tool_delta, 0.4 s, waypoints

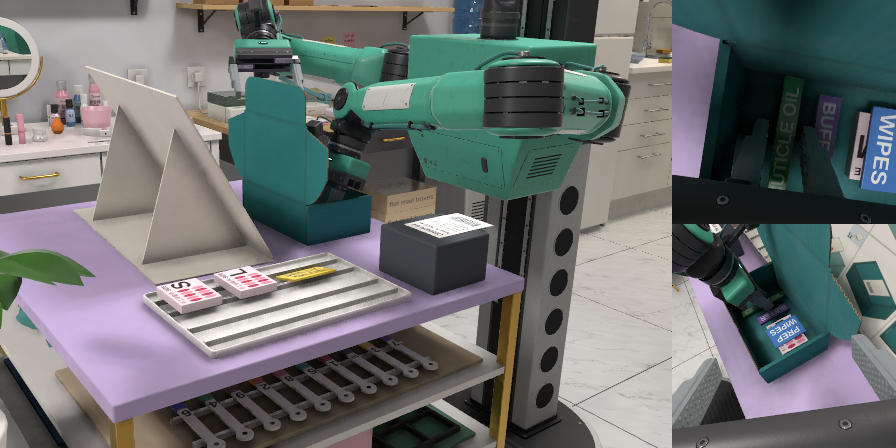R -124 188 1437, 20 62 -76, -97 1 -25, 110. L -18 382 1224, -31 92 -23, -59 0 81, 26. Base. Camera 406, 1 30 95, 100 -3 0

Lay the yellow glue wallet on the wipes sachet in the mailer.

R500500500 L514492425499498504500 B500500500
